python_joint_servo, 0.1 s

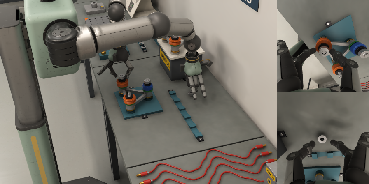R joints 92 -7 -127 52 -60 22 -116, 626 1 47, 1 0 -100, 1 -100 0, 41, tips 0 -30 145, 23 101 131, 0 29 146, -23 100 131. L joints 106 23 -118 140 -65 -7 -12, 315 108 121, 1 -1 -100, 83 -55 1, 37, tips 0 29 145, 23 -99 132, 0 -26 146, -23 -101 131. Torso joints 804. Base. Camera 45 -1434 1067, 18 81 -56, 96 -26 -6
right.servo_j([1.601, -0.118, -2.212, 0.911, -1.049, 0.391, -2.024])
right.gripper.move(0.041)
right.move_thumb(0.000, -0.030, 0.145)
right.move_index(0.023, 0.101, 0.131)
right.move_middle(0.000, 0.029, 0.146)
right.move_ring(-0.023, 0.100, 0.131)
left.servo_j([1.847, 0.410, -2.060, 2.437, -1.132, -0.122, -0.218])
left.gripper.move(0.037)
left.move_thumb(0.000, 0.029, 0.145)
left.move_index(0.023, -0.099, 0.132)
left.move_middle(0.000, -0.026, 0.146)
left.move_ring(-0.023, -0.101, 0.131)
torso.move(0.804)
base.move(0.000, 0.000, 0.000)

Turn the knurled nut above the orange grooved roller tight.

right.move_index(0.023, 0.103, 0.129)
right.move_middle(0.000, 0.028, 0.146)
right.move_ring(-0.023, 0.104, 0.128)
left.servo_j([1.829, 0.411, -2.040, 2.436, -1.156, -0.124, 0.268])
left.move_index(0.023, -0.102, 0.129)
left.move_ring(-0.023, -0.103, 0.129)
